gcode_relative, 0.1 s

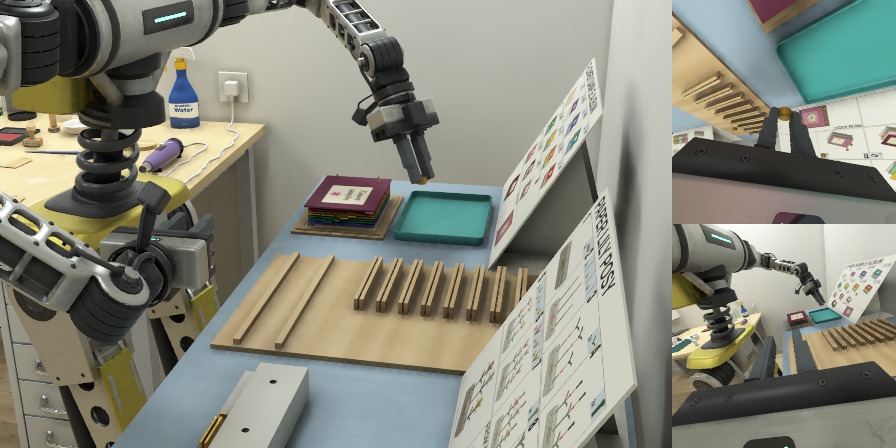R 283 -228 204, -20 98 0, 98 20 0, 24. L 371 312 113, 44 -24 -87, 48 88 0, 17. Base. Camera 853 -1041 585, -40 84 -36, 91 42 -1

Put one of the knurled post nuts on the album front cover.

T2 G91 G1 X-17.5 Y16.6 Z0.3 A0.0 B0.0 C0.0 S0.0
